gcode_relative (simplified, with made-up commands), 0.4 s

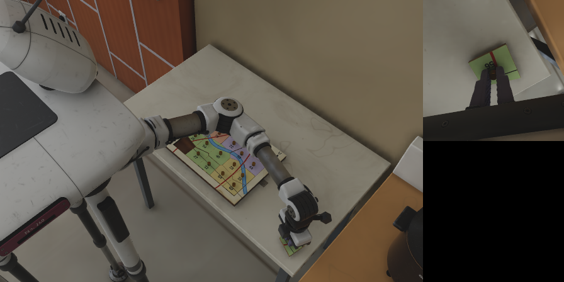R 500 -443 23, 0 0 -100, -42 -91 0, 11. Base. Camera -13 -636 1223, 41 42 -81, 71 -71 -1

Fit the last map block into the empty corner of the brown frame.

G91 G1 X0.0 Y5.6 Z21.6 A0.0 B0.0 C-2.0 S0.4
